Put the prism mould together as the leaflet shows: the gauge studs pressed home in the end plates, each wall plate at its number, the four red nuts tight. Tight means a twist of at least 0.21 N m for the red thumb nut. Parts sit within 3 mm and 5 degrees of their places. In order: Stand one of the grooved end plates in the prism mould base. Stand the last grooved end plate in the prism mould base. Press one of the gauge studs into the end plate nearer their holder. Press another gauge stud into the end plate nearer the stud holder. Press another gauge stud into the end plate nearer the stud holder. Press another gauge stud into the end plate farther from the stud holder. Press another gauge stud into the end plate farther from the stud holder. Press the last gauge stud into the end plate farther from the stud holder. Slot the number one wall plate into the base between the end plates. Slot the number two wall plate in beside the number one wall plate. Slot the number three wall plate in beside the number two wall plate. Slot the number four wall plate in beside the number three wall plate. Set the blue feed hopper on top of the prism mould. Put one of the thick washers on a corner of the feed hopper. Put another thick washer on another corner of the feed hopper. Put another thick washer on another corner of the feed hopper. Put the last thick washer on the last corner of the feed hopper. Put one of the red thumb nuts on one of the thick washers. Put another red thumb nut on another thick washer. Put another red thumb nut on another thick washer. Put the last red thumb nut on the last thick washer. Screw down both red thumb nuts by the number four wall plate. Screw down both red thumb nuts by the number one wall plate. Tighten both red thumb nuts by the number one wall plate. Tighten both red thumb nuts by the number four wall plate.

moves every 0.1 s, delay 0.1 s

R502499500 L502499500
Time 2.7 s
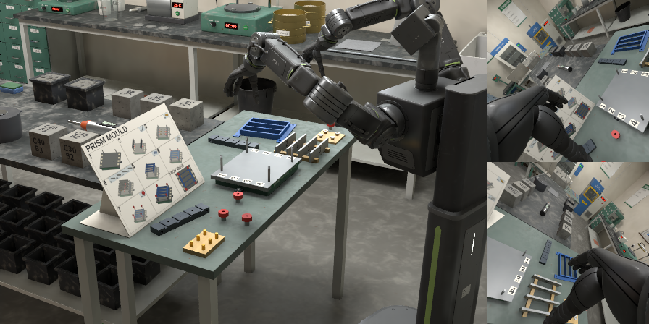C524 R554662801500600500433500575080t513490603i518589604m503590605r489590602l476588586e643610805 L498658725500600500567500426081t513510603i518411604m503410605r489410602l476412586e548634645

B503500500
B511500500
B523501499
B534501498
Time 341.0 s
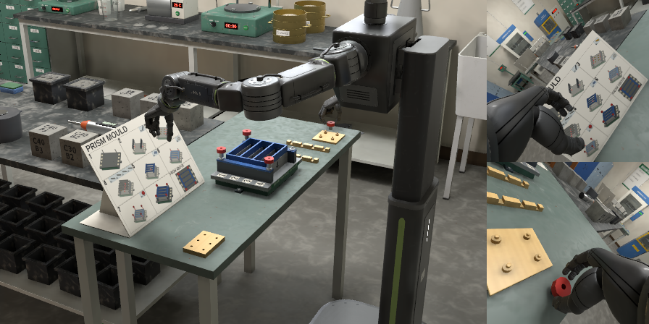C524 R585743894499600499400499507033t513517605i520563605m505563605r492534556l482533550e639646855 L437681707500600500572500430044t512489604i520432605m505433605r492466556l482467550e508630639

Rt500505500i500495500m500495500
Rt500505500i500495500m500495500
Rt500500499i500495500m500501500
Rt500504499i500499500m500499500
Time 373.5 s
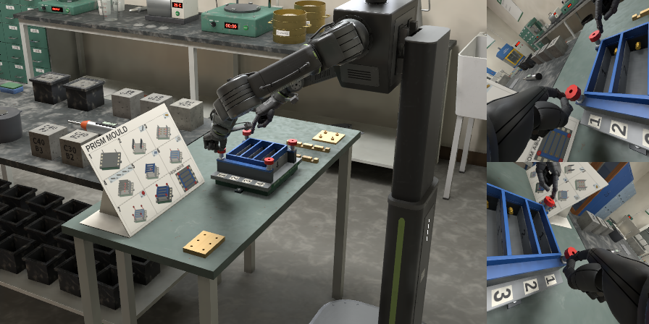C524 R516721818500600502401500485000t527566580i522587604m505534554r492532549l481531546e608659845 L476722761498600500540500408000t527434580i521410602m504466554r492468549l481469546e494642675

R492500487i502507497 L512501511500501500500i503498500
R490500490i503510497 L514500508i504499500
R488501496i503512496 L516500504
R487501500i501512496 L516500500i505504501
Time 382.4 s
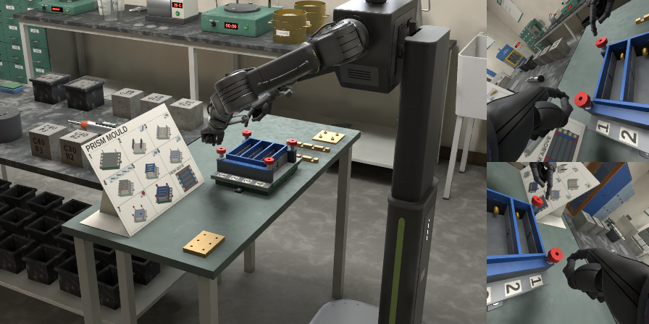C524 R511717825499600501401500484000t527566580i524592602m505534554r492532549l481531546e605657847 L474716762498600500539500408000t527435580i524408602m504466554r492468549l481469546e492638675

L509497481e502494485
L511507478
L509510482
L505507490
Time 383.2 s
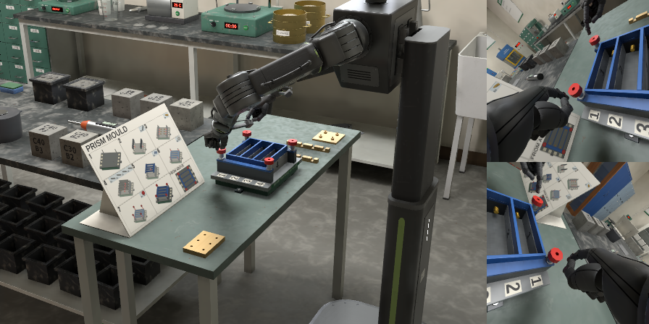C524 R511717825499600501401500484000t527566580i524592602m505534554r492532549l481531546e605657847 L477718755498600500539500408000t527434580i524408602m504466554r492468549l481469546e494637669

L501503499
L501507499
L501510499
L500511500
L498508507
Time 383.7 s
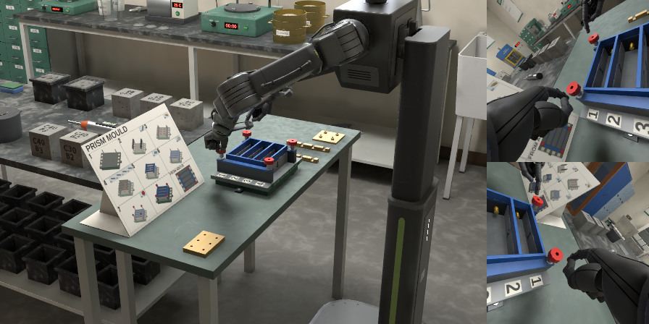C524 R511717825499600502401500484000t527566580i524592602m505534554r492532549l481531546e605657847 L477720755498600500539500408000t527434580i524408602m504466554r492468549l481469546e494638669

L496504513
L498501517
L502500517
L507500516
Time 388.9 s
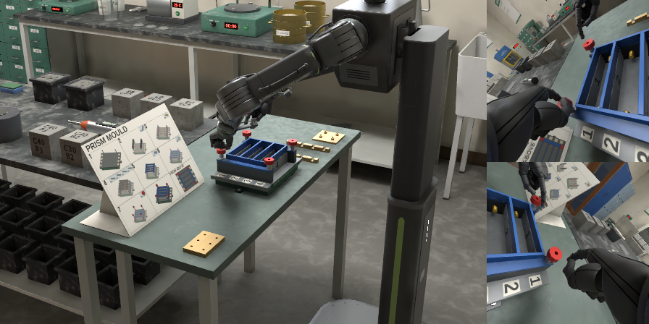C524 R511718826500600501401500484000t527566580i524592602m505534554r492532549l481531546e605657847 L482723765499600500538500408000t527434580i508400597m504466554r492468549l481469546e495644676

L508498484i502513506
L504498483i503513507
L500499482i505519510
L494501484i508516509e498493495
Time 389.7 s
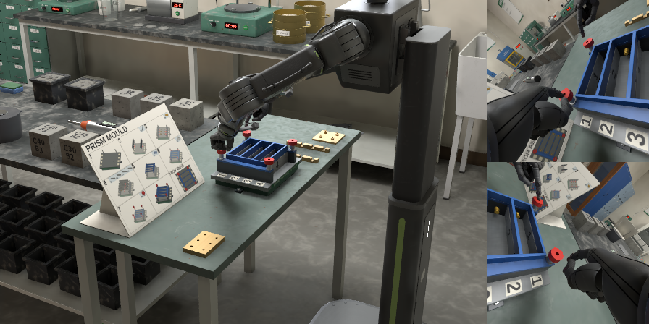C524 R512717825499600501401500484000t527566580i524592602m505534554r492532549l481531546e605657847 L481721758498600501538502408000t527434580i520400598m504466554r492468549l481469546e495641670

L480503499i497521506
L483496500i495521506
L489490499i494520505
L494490498i494518504
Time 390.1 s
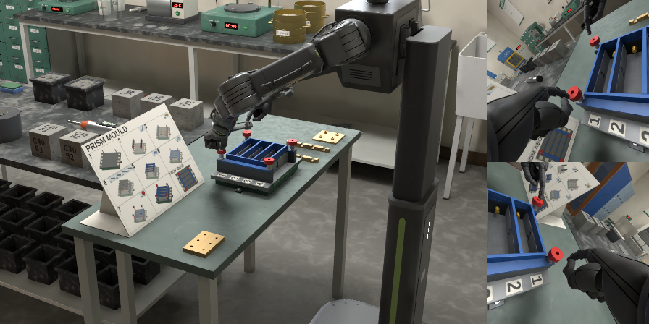C524 R512717825499600501401500484000t527566580i524592602m505534554r492532549l481531546e605657847 L475720759498600502538502407000t527434580i525412603m504466554r492468549l481469546e493638672

Li499498500
Li501490498
Li502488498
Li502490497
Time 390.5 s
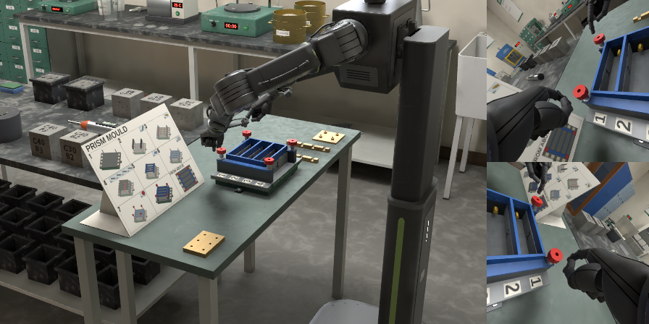C524 R511717825499600501401500484000t527566580i524592602m505534554r492532549l481531546e605657847 L474718758499600500539500408000t527434580i522416604m504466554r492468549l481469546e493637672

Li502493498
Lt500501502i501496499
Lt499513513i499499500m500501510
Lt495536525i497502502m500491534r500500501
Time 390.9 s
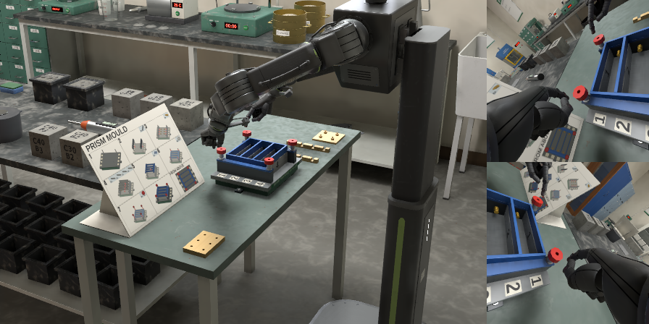C524 R511717825500600501401500484000t527566580i524592602m505534554r492532549l481531546e605657847 L474718758499600499539500408000t527435581i524408602m504466554r492468549l481469546e493637672

Lt490558523i496503502m500465548r500499504l501499502
Lt488561511m501446538
Lt490544500m501453517
Lt494523496m501475502l500500501
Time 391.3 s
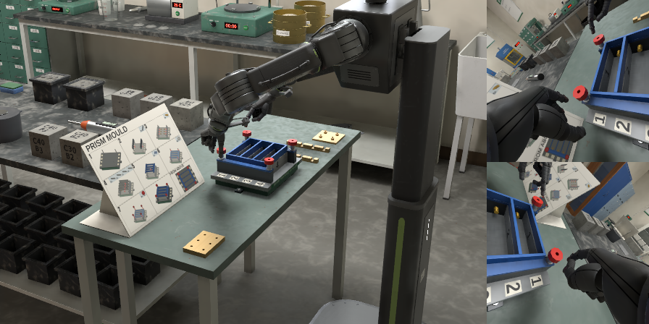C524 R511717825499600502401500484000t527566580i524592602m505534554r492532549l481531546e605657847 L474717758499600499539500408065t517496607i520410604m505427605r492467553l482468548e493637672

Lm500491499r500500501l500500501
hold
Rt500498501 Lm500498500r500500501l501499501
Rt499486514i499499501m500499510 Lr500499501
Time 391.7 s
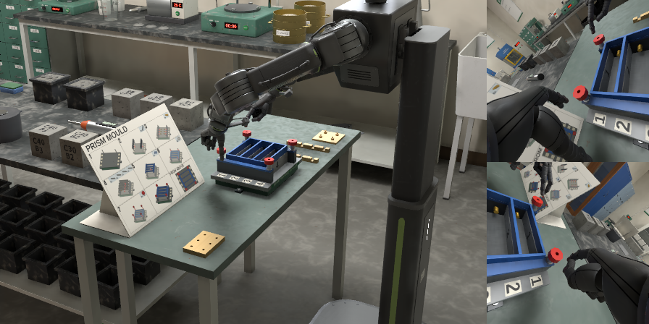C524 R511717825499600501401500484000t527566580i524592602m505534554r492532549l481531546e605657847 L474717758499600499539500408081t513510603i520411604m505411605r492467554l482468549e493637672

Rt495464525i497498502m499508534r500500502l501501501
Rt491442524i496497503m500535548r500500503 Lr500499501l500500501
Rt488439511m500554538r500502505l501501503
Rt489456500m500548517r500501504
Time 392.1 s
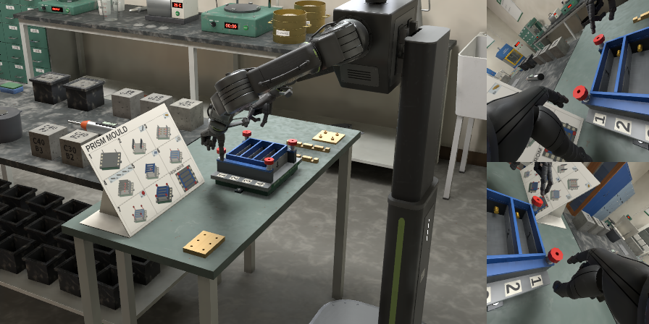C524 R511717825499600501401500484036t521522607i521591604m503551598r492532551l482532547e605657847 L474717758499600499539500408081t513510603i520411604m505410605r492466555l482467550e493637672

Rm502526502
Rm501509499r500500501
Rr500501501l500501501
hold
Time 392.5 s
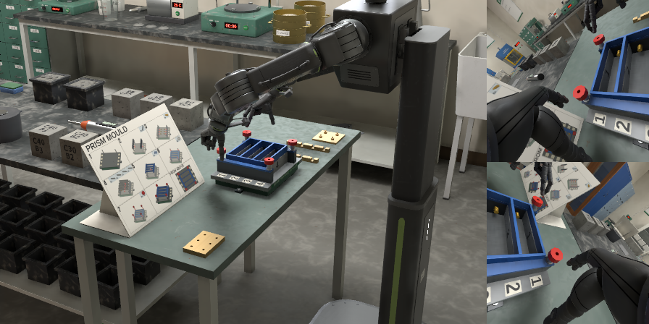C524 R511717825499600501401500484080t512490603i520588605m505589605r492533555l482533550e605657847 L474717758499600499539500408081t513510603i520411604m505410605r492466555l482467550e493637672

Rt500499500
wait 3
R500497499500497500500t500504501i500496500m500495500 L502497501500497500500t500491501i500504501m500505500
R500494499500494500500t500510501i500490500m500489500 L502495504500494500500t500485501i500510501m500510500
R499489498500488500500t500511501i500489500m500487500e493487508 L503492509500489500500t500484501i500512501m500512500
R499485498500483500500t500513500m500488500 L504490513500485500500t500487500i500512500m500512500
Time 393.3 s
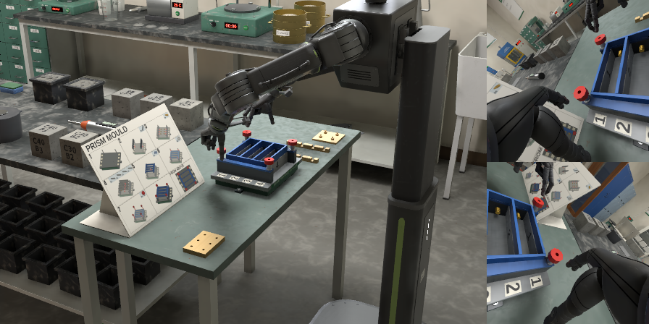C524 R511716825500600502402500480072t512496604i520579606m505582605r492534555l482533550e605655848 L474717759499600499542500409069t513499604i520419606m505417605r492466555l482467550e493638672

R498483497500479500500t500512500i500492499m500488500 L505490517500481500500t500493500i500511500m500512500
R497483496499477500500t500502500i500499500m500499500 L505490520501478500500t500497500i500501500m500504500
R494486493499475500500t501511500i500493500m500494500r500500499l500500499 L506494522501477500500t500487499i500504500m500505500r500500499l500500499e501515523
R491489491499475500500t500502500i500497500m500498500r500499500l501500500 L506497523501477500500t500497500i500502500m500502500r500500501l501500500
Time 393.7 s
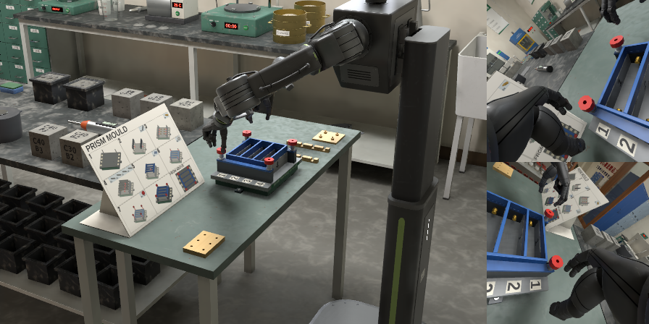C524 R510711824499600501409500458053t513506605i520572605m505572605r492534555l482533550e601650851 L475714765500600499561500421050t513490604i520428606m505429605r492466555l482467550e494643677

R489493488499475500500t500504500i500495500m500495500r500500501 L506501522501478500500i500504500m500505500r500500501l501500500
R487496487500475499500t500509499i500495500m500495499r500501500 L505503520501479500500t500499500m500502500r500500501l500500501
R487499485500475499500t501524495i499488498m500489497r500500498l500500498 L505504515500483500500t500502500i500503500m500502500
R487501485500475500500t500504500i500497500m500498500r500500499l499500500 L504503511500488500500
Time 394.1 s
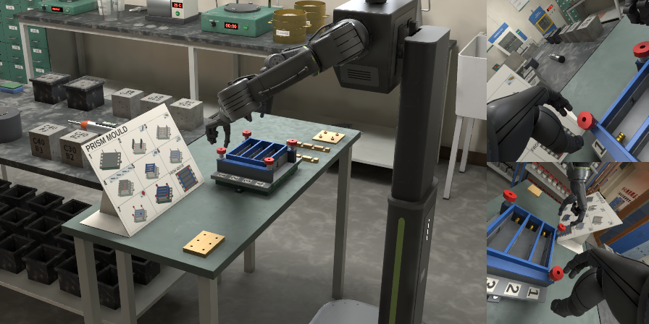C524 R507709821500600500423500436041t513513604i520567605m505566605r492534556l483533550e595650849 L477714771500600500577500436042t513486604i520431606m505433605r492466556l483467550e494647684

R488504486500475500500t500492501i500503500m500504501r500500501l500500501 L503502506500493500500
R489507487500475500500r500500501l500500501 Ll500500499
R490510489500476500500
R491511490500478500500
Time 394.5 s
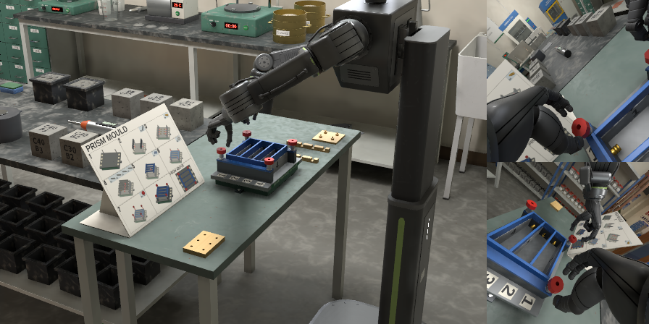C524 R502711816500600500447500415039t513514605i520566605m505566605r492534555l482533550e583652843 L478715774500600500584500446042t513487604i520434606m505433605r492466556l482467550e495650688

R493510492500482500500i500501500
R496507494500487500500
R499504496500492500500
hold
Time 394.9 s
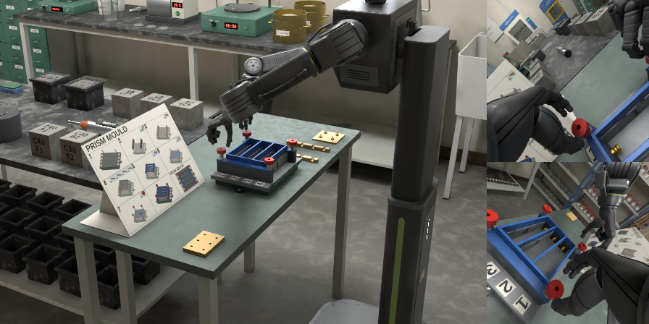C524 R499715814500600500465500406041t513512605i520567605m505567605r492534555l482533550e576652839 L478715774500600500584500445042t513487604i520434606m505433605r492466556l482467550e495650688

R501500499
hold
hold
R501494500
R502489501500501500500
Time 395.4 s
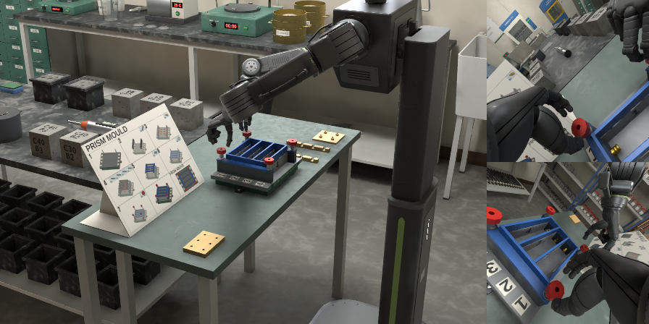C524 R499715814500600500467500405042t513512605i520567605m505567605r492534555l482533550e576652839 L478715774500600500584500445042t513487604i520434606m505433605r492466556l482467550e495650688

R504481506500504500500
R508475512500508500500
R512472521500513500500
R517472529500518500500e530486524
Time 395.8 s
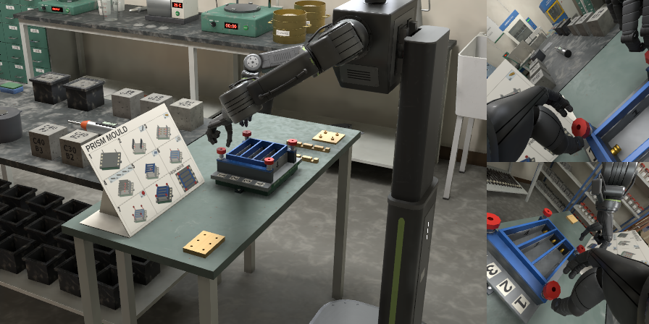C524 R501709816500600500462500407042t513512605i520567605m505567605r492534555l482533550e581650843 L478715774501600500584500445042t513487604i520434606m505433605r492466556l482467550e495650688

R520474535500521500500e535484525
R521475538500523500500
R522475539500524500500
R521475539500524500500
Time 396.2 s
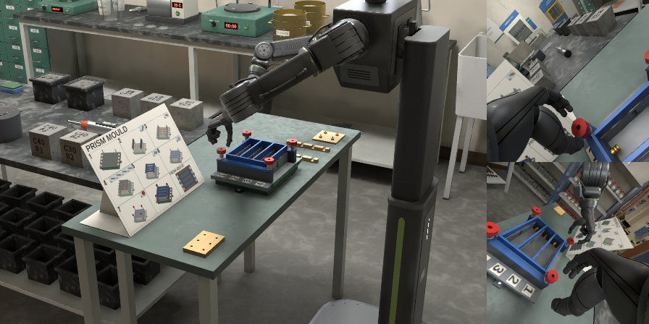C524 R507700828500600500441500419042t513512605i520567605m505567605r492534555l482533550e593645852 L478715775500600500584500445042t513487604i520434606m505433605r492466556l482467550e496649688

R521475539499524500500
R521475539499524500500
R522475539500524500500
R522475539500524500500
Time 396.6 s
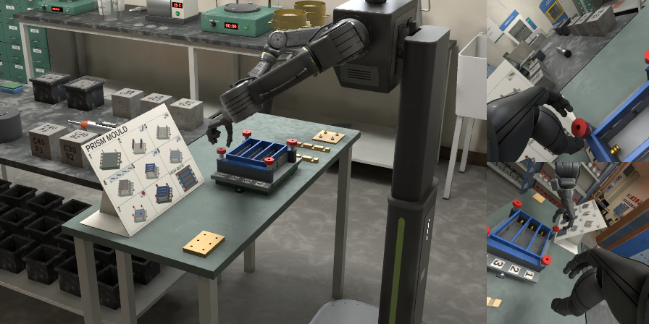C524 R513692841500600500421500439042t513512605i520567605m505567605r492534555l482533550e606639857 L478715775500600500584500445042t513487604i520434606m505433605r492466556l482467550e496649688

R522476539500524500500
R521475539500524500500
R521475538500524500500
R521475538500524500500
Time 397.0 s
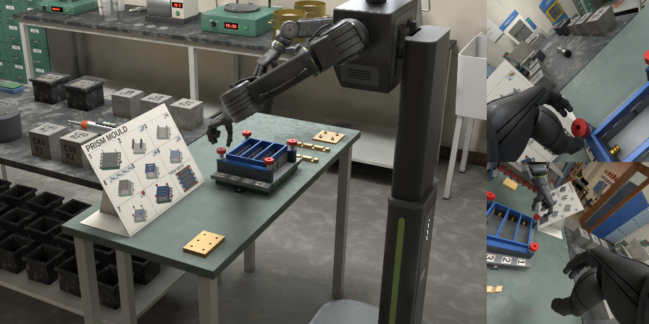C524 R521684855500600500407500463042t513512605i520567605m505567605r492534555l482533550e616633859 L478715775500600500584500445042t513487604i520434606m505433605r492466556l482467550e496649688

R521475538500524500500
R522475539500524500500
R522475539501524500500
R521475538501524500500
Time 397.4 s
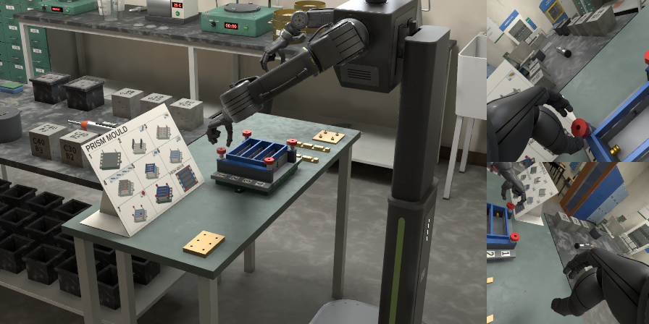C524 R527676868500600500400499490042t513512605i520567605m505567605r492534555l482533550e625627860 L478715775500600500584500445042t513487604i520434606m505433605r492466556l482467550e496649688

R520476536501523500500
R519477534500521500500
R515482527500517500500
R511487519500513500500
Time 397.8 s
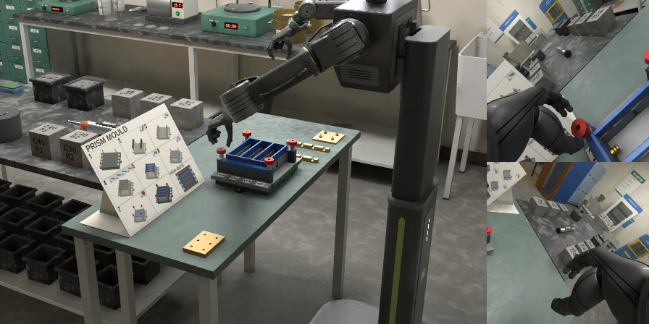C524 R534668880499600500401499516042t513512605i520567605m505567605r492534555l482533550e630622859 L478715775500600500584500445042t513487604i520434606m505433605r492466556l482467550e495649688

R507492510
R503495504
hold
hold
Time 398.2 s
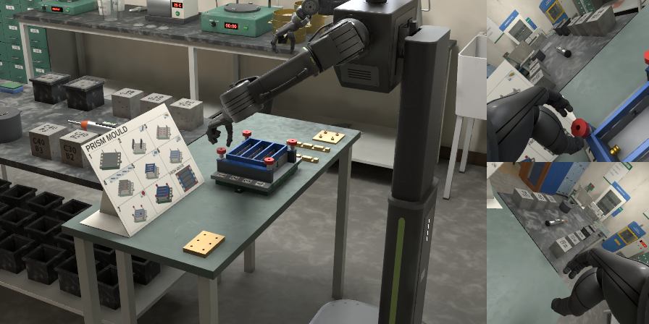C524 R536666884499600500403499524042t513512605i520567605m505567605r492534555l482533550e631621859 L478715775500600500584500445042t513487604i520434606m505433605r492466556l482467550e496649688

hold
R501499498
hold
Lt504499501i500497500
Lt524487499i501482498m500490502r500501503l500500501
Lt541468489i502466491m500468499r499492528l500501511
Lt541451474i502455480m499451489r494457545l494482534
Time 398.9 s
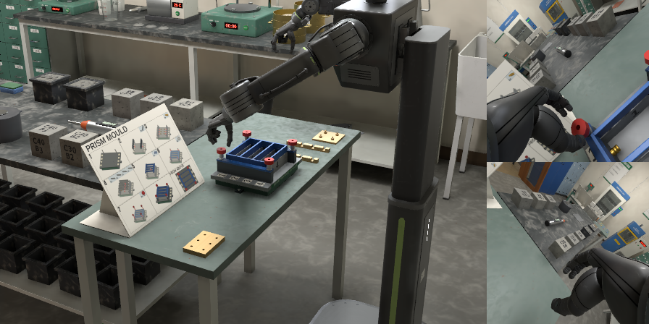C524 R536666884499600500403499524042t513512605i520567605m505567605r492534555l482533550e631621859 L478715775500600500584500445044t528481605i521423605m505427607r492467559l482468551e496649688

Lt518443463i501465479m499453481r494420526l486445531
Lt494454468m499470482r495425501l482434511
Lt486473481i500493492r498457485l489452491
Lt491490494i501498498m499498497
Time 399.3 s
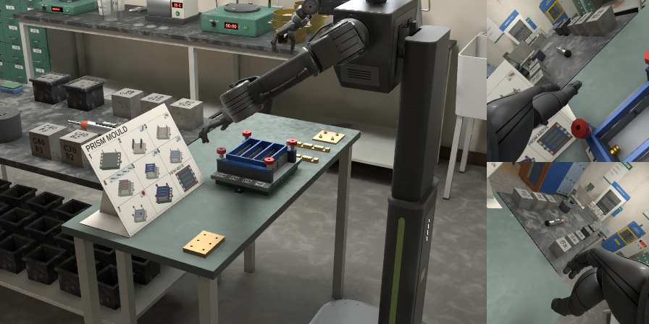C524 R536666884499600500403500524042t513512605i520567605m505567605r492534555l482533550e631621859 L478715775500600500584500445033t559424570i522382585m504376591r486396596l469420587e496649688

Lt496502504i501505505m499522514r501506504l500497497
Lt493510511i502514513m500568514r503545514l502515508
Lt486515514i502519515m501588481r505579491l510552506
Lt481516510i501520513m501566451r505571458l514565478
